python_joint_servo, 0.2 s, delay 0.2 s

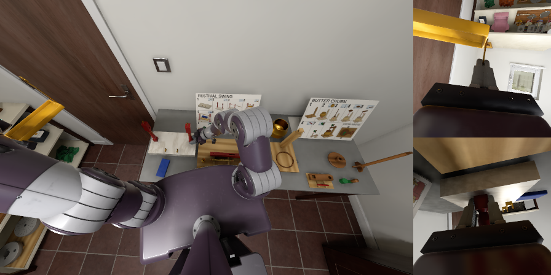R joints -6 48 80 35 93 41 -155, 436 -1 60, 18 67 -72, -97 26 0, 27. L joints 55 3 17 105 -3 -1 3, 362 618 535, 48 68 -55, -82 57 0, 3. Torso joints 904. Base. Camera 5 -12 920, 45 -10 -89, -21 -98 0
right.servo_j([-0.109, 0.841, 1.389, 0.610, 1.618, 0.711, -2.703])
right.gripper.move(0.027)
left.servo_j([0.959, 0.048, 0.296, 1.829, -0.052, -0.021, 0.055])
left.gripper.move(0.003)
torso.move(0.904)
base.move(0.000, 0.000, 0.000)

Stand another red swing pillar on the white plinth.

right.servo_j([-0.109, 0.848, 1.382, 0.609, 1.608, 0.711, -2.700])
right.gripper.move(0.044)
left.servo_j([0.958, 0.047, 0.296, 1.829, -0.050, -0.022, 0.057])
left.gripper.move(0.000)
